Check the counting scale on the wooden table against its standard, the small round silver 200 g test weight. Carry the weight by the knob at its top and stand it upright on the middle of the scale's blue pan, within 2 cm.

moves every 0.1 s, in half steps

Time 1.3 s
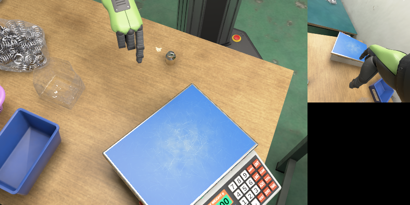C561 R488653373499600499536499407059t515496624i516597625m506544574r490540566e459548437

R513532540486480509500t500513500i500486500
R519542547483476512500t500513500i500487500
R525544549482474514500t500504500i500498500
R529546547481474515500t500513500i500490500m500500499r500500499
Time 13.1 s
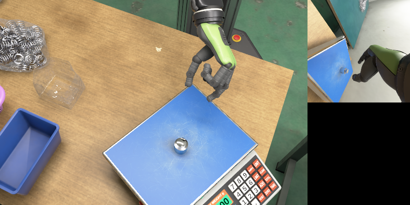C561 R527656343452567443577500436027t515518624i515576625m506543574r490541566e504614452

R502498504
R502500501500500500500
hold
hold
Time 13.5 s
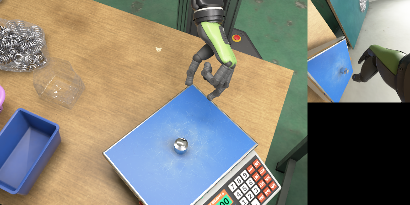C561 R527656344453567443577500436027t515518624i515576625m506543574r490541566e504614453

hold
hold
hold
hold
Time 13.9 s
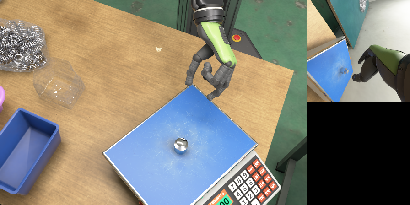C561 R527656344453567443577500436027t515518624i515576625m506543574r490541566e504614453

done
